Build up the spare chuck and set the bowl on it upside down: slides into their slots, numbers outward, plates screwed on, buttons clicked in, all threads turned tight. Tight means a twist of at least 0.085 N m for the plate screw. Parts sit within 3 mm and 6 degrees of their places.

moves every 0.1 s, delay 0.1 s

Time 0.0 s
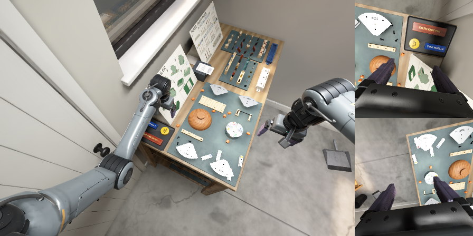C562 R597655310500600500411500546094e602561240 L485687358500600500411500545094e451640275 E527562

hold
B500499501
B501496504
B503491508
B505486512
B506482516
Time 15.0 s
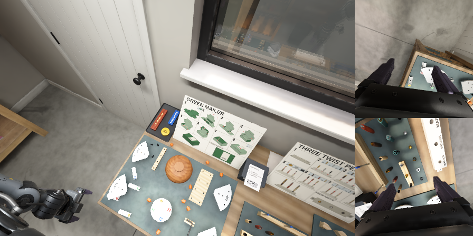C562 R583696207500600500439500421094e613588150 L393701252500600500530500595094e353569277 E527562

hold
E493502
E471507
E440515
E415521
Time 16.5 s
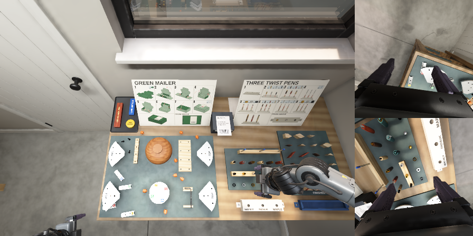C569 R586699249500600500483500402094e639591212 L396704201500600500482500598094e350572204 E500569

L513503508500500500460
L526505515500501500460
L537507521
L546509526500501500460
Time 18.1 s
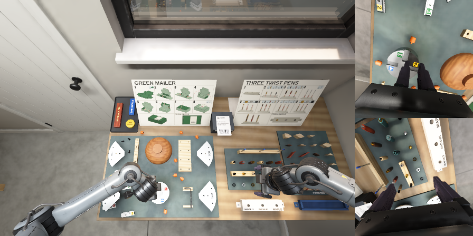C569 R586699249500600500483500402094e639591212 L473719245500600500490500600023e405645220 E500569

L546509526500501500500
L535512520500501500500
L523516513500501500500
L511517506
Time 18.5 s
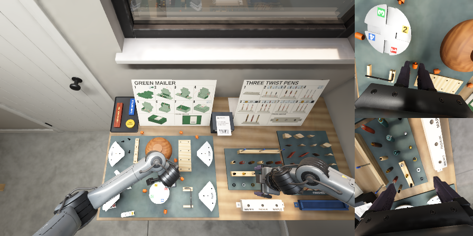C569 R586699249500600500483500402094e639591212 L491724255500600500492500600023e421647229 E500569

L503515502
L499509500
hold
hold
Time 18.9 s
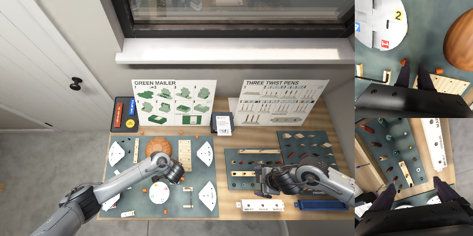C569 R586700249500600500483500402094e639591212 L492729256499600500492500600023e420646231 E500569

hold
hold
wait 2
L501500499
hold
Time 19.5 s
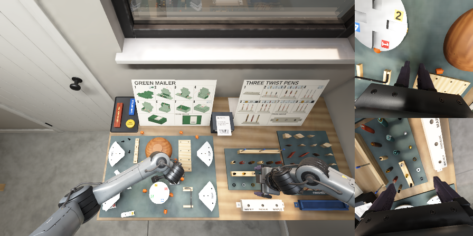C569 R586700249500600500483500402094e639591212 L492729256500600500492500600023e420646230 E500569

hold
hold
L500492498500502500500
L499485494500505500500
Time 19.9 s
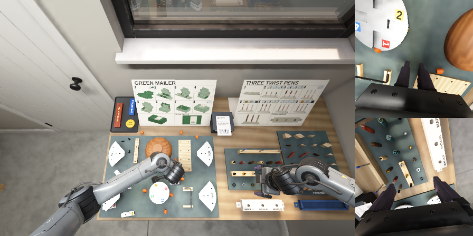C569 R586700249500600500483500402094e639591212 L492728256500600500494500600023e420646230 E500569

L499483480500516500500
L497485466500529500500
L496492456500537500500
L496499454500539500500
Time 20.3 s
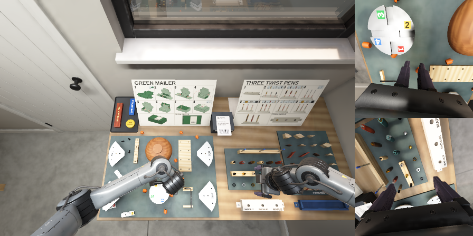C569 R586699249500600500483500402094e639591212 L492722242500600500532500595023e417646228 E500569

L497506462500532500500
L498513474500522500500
L499516487499511500500
L499516497
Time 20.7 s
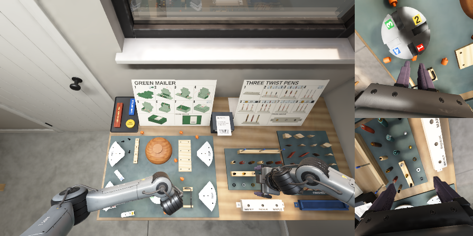C569 R586700249500600500483500402094e639591212 L491727230500600500563500578023e414645231 E500569

L500510501500500500500
L500504500
hold
hold
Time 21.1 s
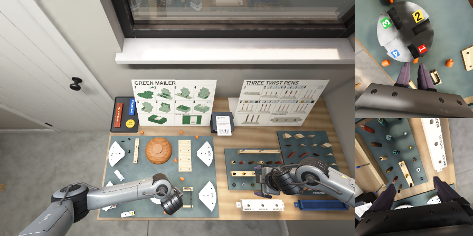C569 R586699249500600500483500402094e639591212 L491729230500600500563500578023e414644232 E500569

L500492501
L498485501
L488481502500499500500
L475481504500497500500
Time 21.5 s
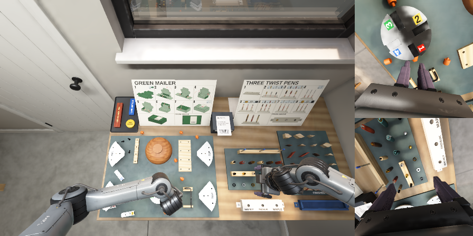C569 R586699249500600500483500402094e639591212 L489724230500600500563500578023e412645229 E500569

L458485507500496500500
L445490510500495500500
L438493511500494501500
L438493511500494500500
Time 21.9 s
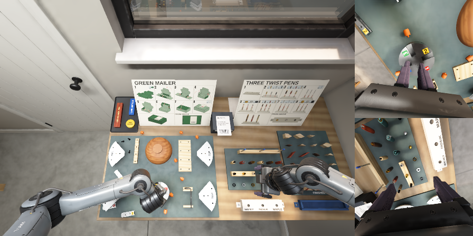C569 R586700249500600500483500402094e639591212 L466719234500600500556500583023e391636227 E500569

L439493511500494500500
L438493512500494500500
L439493512500494500500
L438493511500494500500
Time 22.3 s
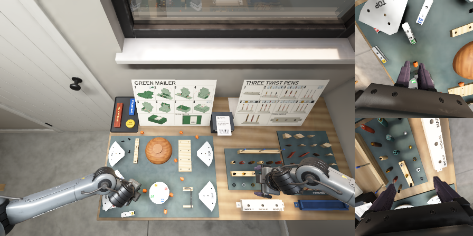C569 R586699249500600500483500402094e639591212 L439715239500600500549500587023e369618222 E500569

L438493511500494500500
L438493511500494500500
L439493511500494500500
L439493511500494500500
